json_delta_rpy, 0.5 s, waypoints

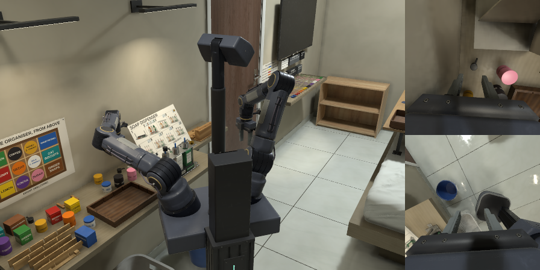R 401 -279 198, -1 0 -100, -94 -34 1, 55. L 616 391 116, 2 2 -100, -76 -65 -3, 43. Base. Camera -1138 338 982, 88 -22 -41, -25 -97 -2

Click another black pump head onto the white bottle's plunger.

{"right": {"position": {"x": 0.2, "y": -0.1, "z": -0.3}}, "left": {"position": {"x": -1.3, "y": -1.2, "z": -94.2}, "rotation": {"roll": 0.0, "pitch": 0.1, "yaw": 0.0}}, "base": {"forward": 0.0, "left": 0.1, "turn_left": 0.0}}
